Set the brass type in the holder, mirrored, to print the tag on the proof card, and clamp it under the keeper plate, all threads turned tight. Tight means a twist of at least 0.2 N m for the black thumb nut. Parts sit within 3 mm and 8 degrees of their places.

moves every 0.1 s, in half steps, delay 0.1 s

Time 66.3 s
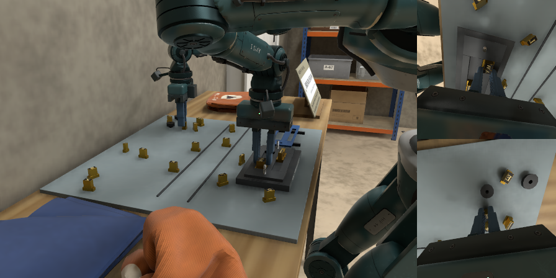C520 R480583516500600500523500597008e550506528 L528579434499600501406499534016e494499371

hold
hold
L500478500
L494458500500502500500
L463448503
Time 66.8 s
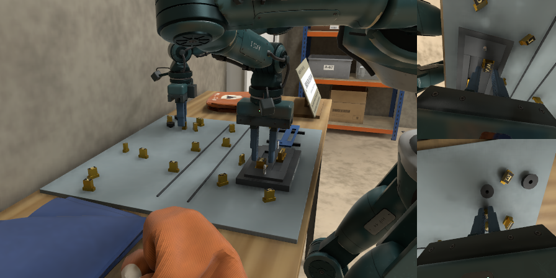C520 R479583516500600500523500597008e550506528 L528576434500600501406499534025e494498371

L426452506500504500514
L395470511500504500500
R500496500 L379488513500506500500
R500476500 L373498513500506500500
R503454497500498500500 L370500512500506500500e500498500
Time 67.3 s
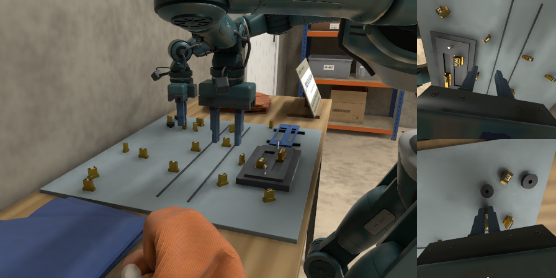C520 R480582516500600500523500597008e550506528 L505568436500600501408500538039e495492365

R518436479500486500500 L372502511501506502500e498498518
R535434455500470500500 L374500512499508503500e496506525
R556452428500456500500 L385500511
R570476406500448500500 L401500509501506502500
R580498394499446498500 L428502507
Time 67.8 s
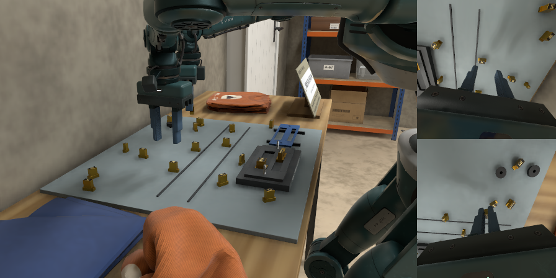C520 R488569504499600500499500600008e554497534 L474568439500600500409500543039e495493369

R579498392500446500500 L453500507
R581500391500444500500 L478500504
R580500394499444498500
R580502394499444498500
R580500394499446498500
